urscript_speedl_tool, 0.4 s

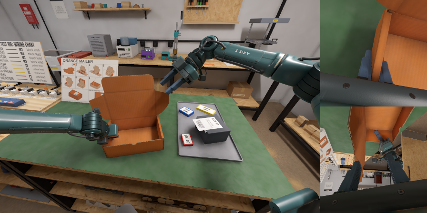R 24 214 443, -74 66 -14, 35 20 -92, 50. L -236 445 379, -9 87 49, 99 0 17, 9. Base. Camera 471, 0 58 82, 100 0 0

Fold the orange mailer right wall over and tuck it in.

speedl(in_tool([-0.071, -0.126, 0.051, 0.10, -0.82, 0.65]), a=5) # right
rq_move(138) # right
speedl(in_tool([0.000, 0.000, 0.000, 0.00, 0.00, 0.00]), a=5) # left
rq_move(255) # left
set_base([0.000, 0.000, 0.000])
